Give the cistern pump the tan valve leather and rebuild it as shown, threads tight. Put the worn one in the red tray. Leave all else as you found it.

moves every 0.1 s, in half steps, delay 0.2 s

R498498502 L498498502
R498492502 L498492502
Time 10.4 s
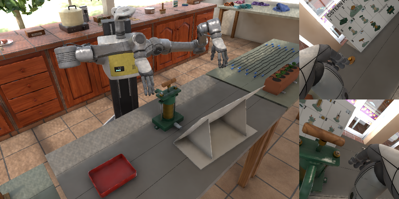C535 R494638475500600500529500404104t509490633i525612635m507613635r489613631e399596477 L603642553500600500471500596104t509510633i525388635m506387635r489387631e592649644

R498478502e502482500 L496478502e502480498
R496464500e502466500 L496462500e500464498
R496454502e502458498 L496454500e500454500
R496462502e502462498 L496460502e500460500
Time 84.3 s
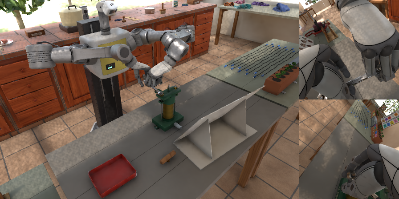C535 R487645493510598486583500556009t517540634i528568637m507563636r489544571e381584453 L501640480486598514582504557010t517468622i518431623m507453580r489457571e553599568

R471498456500486500500i496487496m500498499 L483500481498460498500e497466512
R474500454500486502500 L485500481498460500500e495462510
R476500454500486502500m500501500 L487498483498460500500
R478498454498486502500i500499499 L487496483498462500500
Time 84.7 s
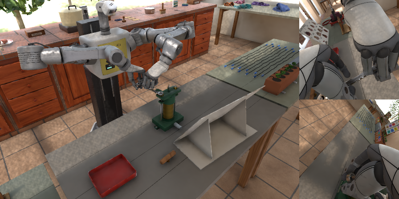C535 R480645485512598487577499564004t517540634i525558635m507561635r489544571e372586453 L497640476484598510565503576010t517468622i518431623m507453580r489457571e553594570

R483496459498486500500i500501500 L487496485498466500500
R490496469500488500500i500502500 L491498487498472500500
R495498484t500502499i501503501 L495500492498482500500
R500500500i501503501
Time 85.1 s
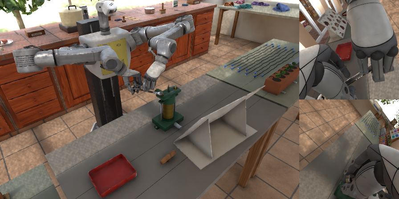C535 R476645475513598488569500572003t517539635i524555633m507561635r489544571e367589453 L494640471481598505542503591010t517468622i518431623m507453580r489457571e551586571

R506498522t500501500i501503502 L500498506498502500500
R511498535498502500500 L501498508500508500500
R506496530i500502501 L501502508
R499498516500502500500 L500506506500504500500
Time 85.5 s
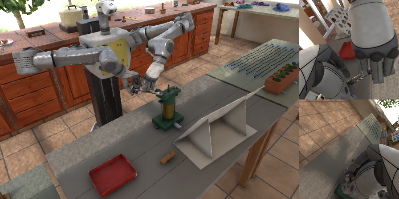C535 R475645474513598489567499574004t517540634i525559635m507561635r489544571e367589453 L493640470481598503535504593010t517468622i518431623m507453580r489457571e550584572

L498510504
L496510504e498502496
R498498504e504494502 L498508504
hold
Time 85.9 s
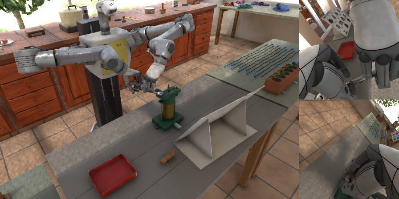C535 R476645477513598488568500573006t517540635i525561636m507561635r489544571e368589453 L493642471481598504539504592010t517468622i518431623m507453580r489457571e551585571

hold
hold
hold
hold
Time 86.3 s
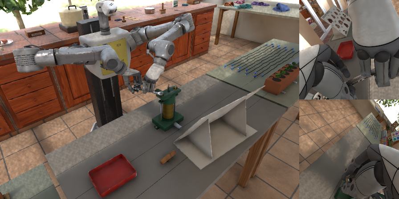C535 R476645478513598488568500573006t517540635i525562636m507561635r489544571e368588453 L493643471481598504539504592010t517468622i518431623m507453580r489457571e551585571

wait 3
L500498504t500496500i500503500
Lt501495500i501505500
Lt501495500
Lt501495500i501505500
Lt501495500i500505500
Lt500500499i500505500
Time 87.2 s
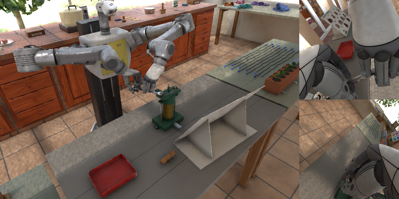C535 R476645478513598488568500573006t517540635i525562636m507561635r489544571e368588453 L493643471481598504539504592003t517463622i519435624m507453580r489457571e551585571

Lt500498499i500501499
Lt501495498i501503498m500500499r500500499
Lt501493499i501504498m500500497r500500497
hold
Rt500501499i500499499 Lm500500497r500500497
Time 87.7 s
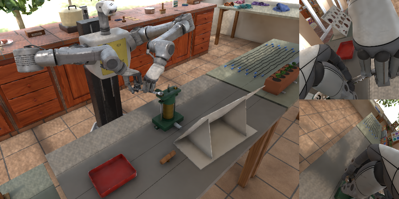C535 R476645478513598488568500573006t517539635i525562636m507561635r489544571e368588453 L493643471481598504539504592000t518461622i519438623m507453579r489457571e551585571

Lt500495498m500500497r500500497
Lt500495498i500504498m500500497r500500497
Lt500494498i500505498m500500497r500500497
Lt501493497i501506497m500500497r500499497
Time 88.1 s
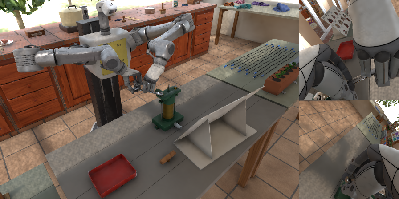C535 R476645478513598488568500573007t517539634i525561635m507561635r489544571e368588453 L493643471481598504539504592000t518461623i519438624m507453575r489457567e551585572

Rt500501500 L500500504492500503500
Rt500501500 L500498506481500508500t500493497m500500497r500499497
Rt500499500i500501500m500501500 L500496506479500508500
L500494506488500505500t501493498m500500497r500499498
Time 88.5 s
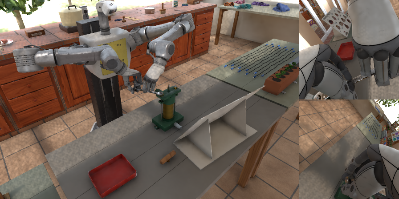C535 R476645477513598488568499573007t516538634i525561635m507561635r489544571e368588453 L493643471480598501539507592000t518461622i519438623m507453572r489456563e551585572

R496498500t500499500i500502500m500502500 L498494502496498502500
R492498499t500498500i500503500m500503500 L494494500t500495498i500505497m500499498r500498499
R492498501t499496500i500505500m500505500 L492494503t500497499i500503498m500499500r500499500
R493498509 L490496507500504500500t500498499i500502499m500500502r500500502
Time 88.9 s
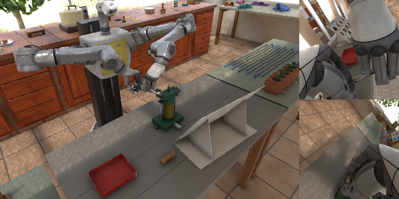C535 R476645477513598488568500573009t516537634i525563635m507563635r489544571e368588453 L493642471477597493538516591000t518460622i519438624m507453569r489455561e554587576

R493498511 L491498509t500498499m500500503r500501503
R490498505 L490498505500500500500t500498499m500500503r500501503
R490498499 L488496503500496500500t500497499i501503498
R488500501 L488496503500498500500t500496499i501504498
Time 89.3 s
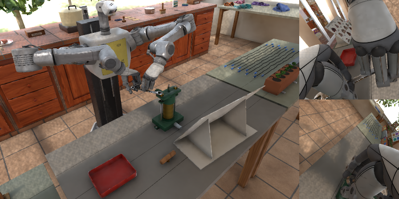C535 R474645478513598488568500573017t516534634i525567635m507567635r489544571e366588454 L491642471477597494539516591000t518460622i519437624m507452571r489454563e554587575

R490498505 L490496505t500496499i501505498m500500499r500500499
Lt500495498m500500498r500499498
Lt500494498i501506497m500500497r500499497
Lt500494498i501507497m500499498
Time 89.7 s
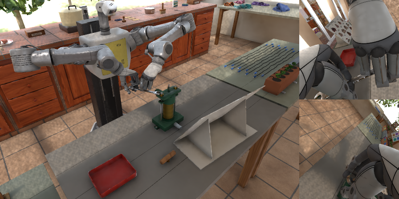C535 R472645478513598488568500573018t516534634i525567635m507567635r489544571e364588454 L489641471477597493538515591000t518460622i519437624m507452571r489455564e553586575

Lt500494498m500499498
R496500506t499497500i500504501m500504500 L496498502t500494498r500500499
R489498511t499494500i500507501m500506500 L490498503498500500500t500494498
R485490511 L486498505t500494498
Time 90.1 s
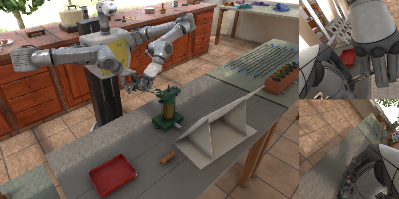C535 R472645478513598488568500573018t516534634i525567635m507568635r489544571e364588454 L489641471477597493538515591000t518460622i519437624m507451568r489454561e553586575

R483474509i500503500 L484498505t500494498
R485456507 L486498505t500494498
R488436505 L488498505t500494498
R494442504 L492498505t499494498
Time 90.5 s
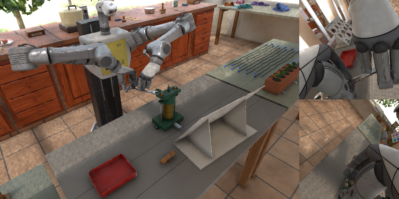C535 R469642480513598488569499573029t515528634i526574636m507573635r489544571e361587455 L487641472477597493538516591000t518460622i519438624m507451568r489454560e553585574

R498468504 Lt499494498e498498498
Lt499494498
R500498502 Lt499494498
Lt499494498
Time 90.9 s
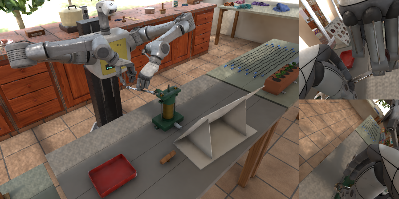C535 R468633480513598488568500573030t515528634i525574636m507573635r489544571e359584457 L485641472477597493538516591000t518460622i519438624m507451568r489454560e552585574

R486496497 Lt499494497
R459494489e463498513 Lt499494497
R430492477e436498525 L502486506t499494498i501507496
R409488467 L509464509500498500500t499494498
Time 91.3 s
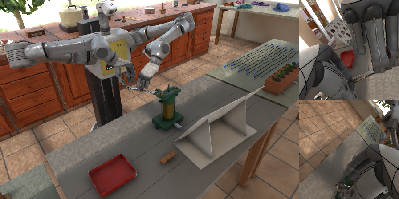C535 R466633479513598488568500573030t515528634i526574636m507573635r489544571e359584457 L485641472476597493538516591000t518460622i519438624m507451568r489454560e552584574

R402488453 L532446522502494500500t499494498
R407490437 L561442535502488500500t499494498
R436492429502506504500 L586456548502486500500t499494498e523484570
R477492430504518506500 L598474555504484500500t499494498e524490576
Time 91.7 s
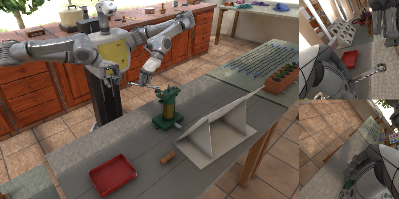C535 R447631471514598488568499573030t515528634i526574636m507573635r489544571e342585464 L490634474477597493535515592000t518460622i519438624m507451568r489454560e553582577

R517494440507528508500 L603496556506482498500t499494498e524498576
R549496458507534508500 L602512554506480498500t499494498e524508572
R568496471507538508500 L600524552504482500500t499494498e521512569
R575496478508540505500 L598530555504482500500t499494498e519518567
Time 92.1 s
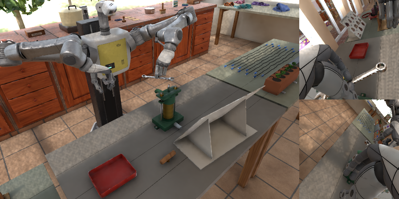C535 R444630457510599491578498563030t515528634i526574636m507573635r489544571e337587466 L510630484478597492524513596000t518460622i519438624m507451568r489454560e558579594

R575496480508540505500 L594534555504482498500t499494498e517520561
R575496480506538504500 L590544551506482498500t499494498e516526555
R573498480506538504500 L584554548504484500500t499494498e514528547
R569498481506536504500 L578570544504486500500t499494498e513532541
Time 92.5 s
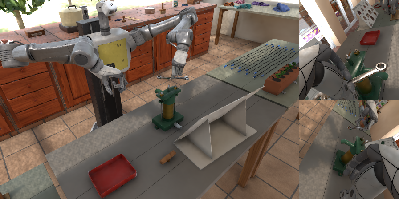C535 R458629452503600496592499539030t515528634i526574636m507573635r489544571e348586461 L530637495480598492511511599000t518460622i519438624m507451568r489454560e562582608

R551496486504526502500 L573578540504486500500t499494498e513534533
R526498494502514500500 L569580539502486500500t499494498e512536527
L567580539502488500500t499494498
L565580539502488498500t499494498
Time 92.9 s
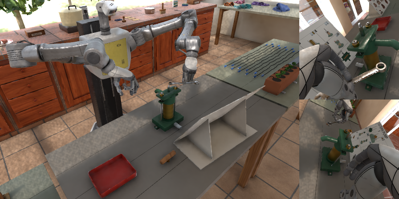C535 R470629448499600500598500519030t515528634i526574636m507573635r489544571e359584457 L547652503480598492500508600000t518461623i519438624m507451568r489454560e565588618

L567580537502488498500t499494498
R500498502 L569582537504486500500t499494498
L569582537504486500500t499494498e507534510
L567582537502486500500t499494498e506534506
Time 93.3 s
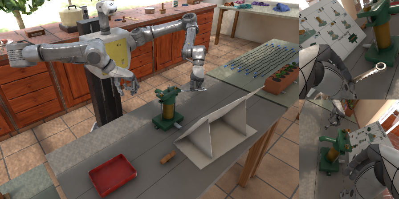C535 R470629448500600500598500518030t515528634i526574636m507573635r489544571e360584457 L561669510481598492492506599000t518461623i519438624m507451568r489454560e567596624

L557578534502488498500t499494498e506534502
L542574525502492498500t499494498
L523560514500496498500t499494498
L509542507t499494498
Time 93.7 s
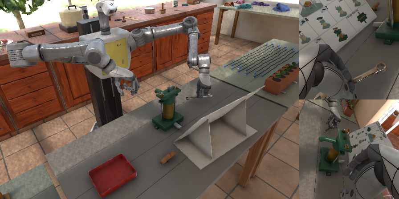C535 R471629448500600500598500518030t515528634i526574636m507573635r489544571e360584457 L574686517482598493483504598000t518461623i519438624m507451568r489454560e569603627

L500522502t499494498
Lt499494498
Lt499494498i501505498
L498500502t499495498m500501501r500500501
